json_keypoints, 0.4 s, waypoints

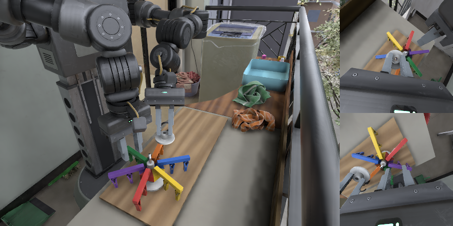R 579 -253 176, 0 0 -100, -13 -99 0, 30. L 595 -143 180, 35 -49 -80, -81 -59 0, 21. Camera 899 -481 525, -54 65 -53, 78 63 -3
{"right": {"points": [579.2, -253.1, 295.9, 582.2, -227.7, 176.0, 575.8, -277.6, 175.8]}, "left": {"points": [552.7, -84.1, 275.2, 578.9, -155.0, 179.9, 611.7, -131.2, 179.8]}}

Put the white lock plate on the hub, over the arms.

{"right": {"points": [585.1, -303.8, 296.3, 572.8, -282.4, 176.3, 596.9, -326.5, 176.4]}, "left": {"points": [544.1, -137.8, 257.5, 576.5, -204.7, 162.8, 593.3, -193.6, 162.9]}}
